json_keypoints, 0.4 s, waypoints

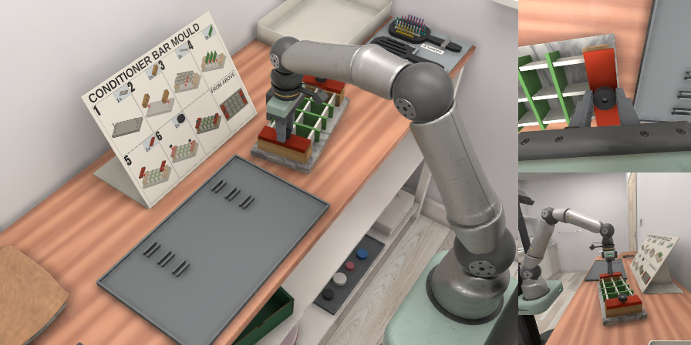R 558 -47 93, 0 0 -100, -16 99 0, 31. Camera -25 836 1062, 41 -55 -72, -80 -60 0
{"arm": {"points": [558.5, -47.1, 213.0, 562.2, -72.2, 93.0, 554.0, -22.2, 93.0]}}

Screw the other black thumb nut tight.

{"arm": {"points": [559.1, -46.6, 213.0, 565.7, -76.6, 93.0, 552.3, -16.3, 93.0]}}
